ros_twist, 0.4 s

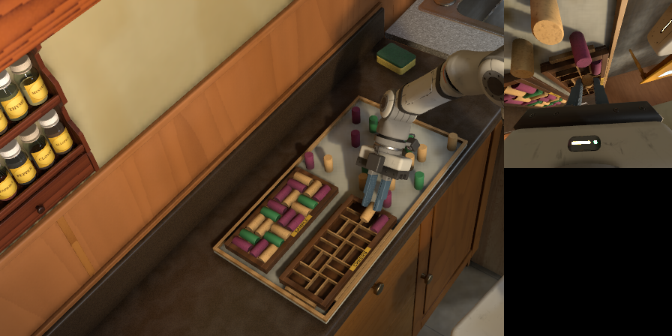R 455 94 977, -21 64 -73, -98 -10 19, 21. Base. Camera -170 787 2174, 56 -36 -74, -66 -74 -14

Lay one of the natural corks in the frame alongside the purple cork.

twist: {linear: {x: 0.001, y: -0.001, z: -0.017}, angular: {x: 0.06, y: 0.01, z: 0.00}}
gripper: {position: 0.015}
cmd_vel: {linear: {x: 0.000, y: 0.000}, angular: {z: 0.000}}
